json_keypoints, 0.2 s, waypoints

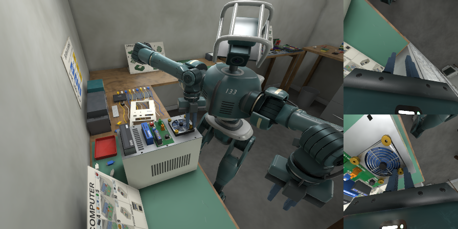R 302 3 276, 12 19 -97, -80 59 1, 16. L 400 390 326, 0 0 -100, -14 99 0, 27. Base. Camera 754 350 759, -55 -57 -60, -73 68 2
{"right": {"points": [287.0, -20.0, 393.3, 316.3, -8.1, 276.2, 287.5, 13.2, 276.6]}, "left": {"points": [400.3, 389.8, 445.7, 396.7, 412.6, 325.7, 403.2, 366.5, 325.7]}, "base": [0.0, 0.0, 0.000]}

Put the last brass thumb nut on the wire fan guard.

{"right": {"points": [285.1, -20.0, 390.9, 311.3, -6.2, 273.8, 288.7, 10.5, 274.1]}, "left": {"points": [400.1, 389.9, 445.7, 396.5, 412.7, 325.7, 403.0, 366.6, 325.7]}}
